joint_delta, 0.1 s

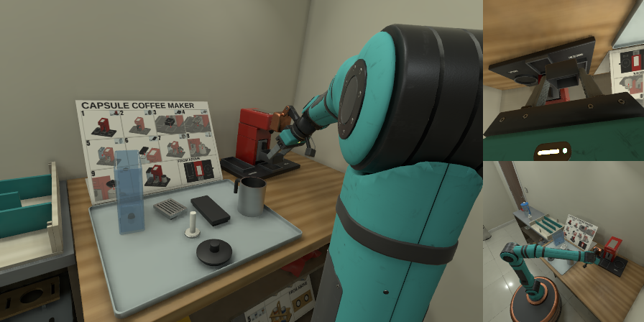R joints 53 -2 105 35 56 -65, 542 -459 976, 61 -3 -79, 4 100 0, 57. Camera 28 239 1250, 66 -67 -34, -68 -73 9

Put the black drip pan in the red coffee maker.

R519564454516505456490
